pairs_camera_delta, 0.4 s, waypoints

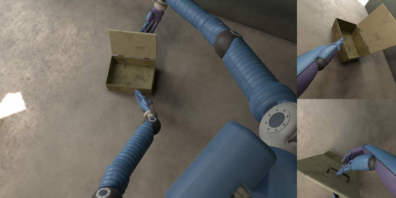R -31 -341 1723, -55 83 4, 10 2 99, 30, tips 15 20 145, 23 64 142, 6 65 142, -10 64 137. L 43 -31 1693, 53 -62 58, 78 10 -61, 31, tips 62 -120 83, 27 -161 111, 4 -172 118, -18 -163 112. Camera 1667, -4 -38 -93

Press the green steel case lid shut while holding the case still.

R: position x=-12 y=+16 z=-5 rotation rx=-4.4 ry=-0.7 rz=+0.9 grip=-3 thumb thumb_x=+0 thumb_y=+0 thumb_z=-1 index index_x=+0 index_y=-1 index_z=+0 middle middle_x=+0 middle_y=-2 middle_z=+0 ring ring_x=+0 ring_y=-1 ring_z=+0 | L: position x=-1 y=-11 z=+7 rotation rx=+0.0 ry=-0.2 rz=-0.2 grip=+1 index index_x=+0 index_y=-1 index_z=+0
